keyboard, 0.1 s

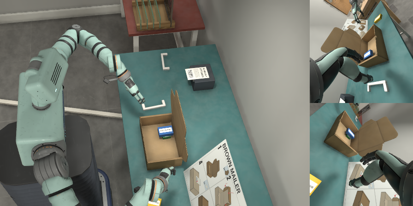R 96 1420 618, 32 95 4, 32 -15 94, 63, tips 13 2 104, 18 77 105, 3 77 105. L -46 1422 1040, 30 95 0, -61 19 77, 54, tips 13 -6 105, 18 -72 105, 4 -73 105. Base. Camera 1563, 2 81 58, 100 -3 0

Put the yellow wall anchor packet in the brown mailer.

R> a4 f4 s3 q1 x1 L> d4 f3 w1 i1 e1 x1 thumb 0 -2 0 index 0 2 0 middle 0 2 0
